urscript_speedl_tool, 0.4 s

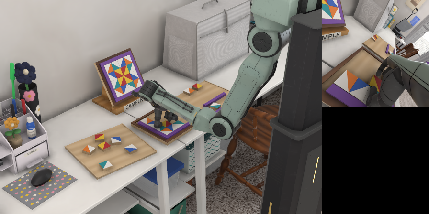R 32 1257 1891, 0 100 0, 68 0 74, 23, tips 23 27 128, 23 85 131, 8 54 76, -13 52 68. Base. Camera 1283, 0 53 85, 100 -1 0

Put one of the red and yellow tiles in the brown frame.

speedl(in_tool([-0.001, -0.001, -0.005, 0.00, 0.00, 0.00]), a=5)
rq_move(189)
set_thumb([0.002, -0.005, 0.000])
set_index([0.000, 0.000, 0.000])
set_middle([0.000, 0.000, 0.000])
set_ring([0.000, 0.000, 0.000])
set_base([0.000, 0.000, 0.000])
